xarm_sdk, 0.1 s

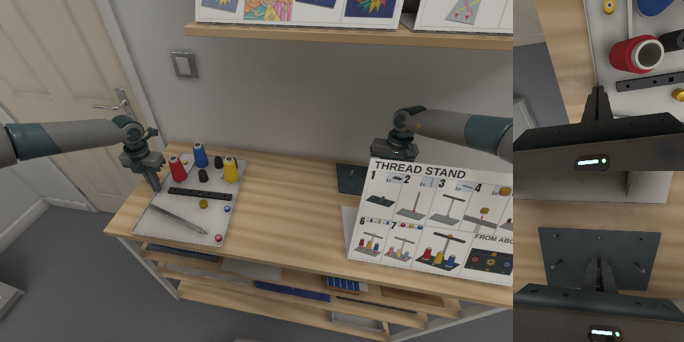R 734 -391 29, 0 -1 -100, 19 98 -1, 8. L 614 428 19, 0 0 -100, -6 -100 0, 3. Base. Head 6 45. Camera 138 4 630, 70 8 -71, 10 -99 0
right.set_servo_cartesian([734.3, -391.4, 28.8, -179.2, 0.1, 168.9])
right.set_gripper_position(53)
left.set_servo_cartesian([614.1, 428.2, 18.8, -179.9, 0.0, -3.5])
left.set_gripper_position(18)
base.move(0.0, 0.0, 0.0)
head.move(6.0, 45.0)

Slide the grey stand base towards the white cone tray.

right.set_servo_cartesian([734.3, -331.0, 30.3, -180.2, -0.2, 172.9])
right.set_gripper_position(0)
left.set_servo_cartesian([613.9, 430.1, 19.0, -179.9, 0.1, -3.5])
left.set_gripper_position(0)
base.move(-0.1, 0.5, 0.1)
